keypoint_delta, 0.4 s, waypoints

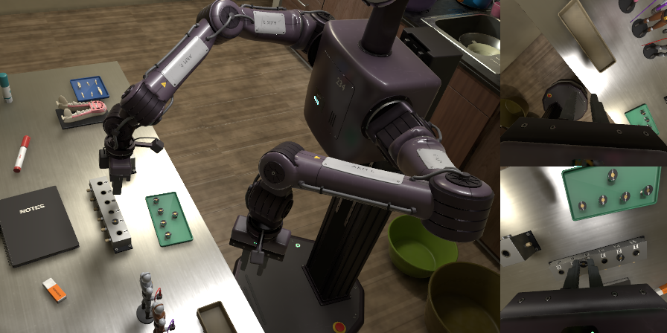R -197 930 870, -8 100 -2, 26 0 -97, 14. L 136 858 614, 0 100 0, -96 0 27, 25. Camera 1002, 10 68 73, 99 -15 0

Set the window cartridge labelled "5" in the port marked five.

R463508515499499478503499511 L499501500
